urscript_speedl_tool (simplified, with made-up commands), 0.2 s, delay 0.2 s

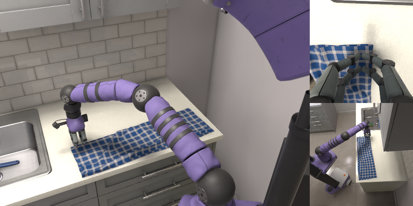R -331 901 1004, 0 100 0, -47 0 88, 0, tips 18 -8 146, 18 8 145, -18 8 145, -18 -7 146. Camera 1860, 0 57 82, 100 0 0

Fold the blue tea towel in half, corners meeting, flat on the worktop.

speedl(in_tool([0.009, 0.056, 0.034, 0.00, 0.00, -0.05]), a=5)
rq_move(206)
set_thumb([0.000, -0.042, 0.001])
set_index([0.000, 0.040, 0.001])
set_middle([0.000, 0.039, 0.001])
set_ring([0.000, -0.038, 0.003])
